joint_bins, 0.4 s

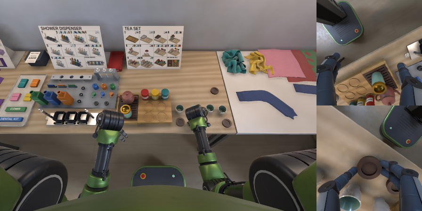R joints -7 -9 101 -35 -72 -115, 441 -236 819, 0 0 -100, -61 79 0, 52, tips 0 -36 146, 12 33 147, -12 33 147. L joints -13 -22 135 -37 -95 -122, 341 231 967, 0 0 -100, 57 82 0, 126, tips 0 75 145, 12 -74 146, -12 -74 146. Torso joints 707. Base. Head 0 62. Camera 96 0 1694, 47 0 -88, 0 -100 0

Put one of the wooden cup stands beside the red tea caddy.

102 142 146 122 82 136 66 128 145 123 128 116 124 128 114 124 128 128 128 128 128 128 255 128 128 128 128 128 128 128 128 128 128 128 128 128 128 128
